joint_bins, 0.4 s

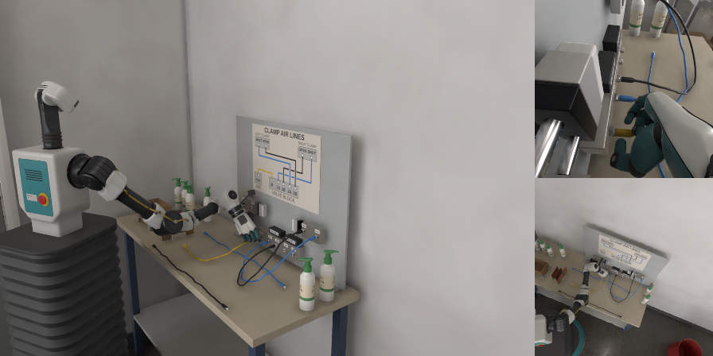R joints 35 24 59 -18 -90 133, 513 -567 64, 44 -24 -86, -70 -69 -17, 14, tips 18 26 106, 18 67 108, 6 43 74, -10 41 65, -21 39 59. Torso joints 401. Base. Camera -1092 -1308 809, 89 38 -26, 40 -92 0

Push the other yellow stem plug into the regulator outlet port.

118 132 159 133 106 123 37 128 128 128 128 128 128 128 128 128 128 127 128 128 128 128 128 128 128 128
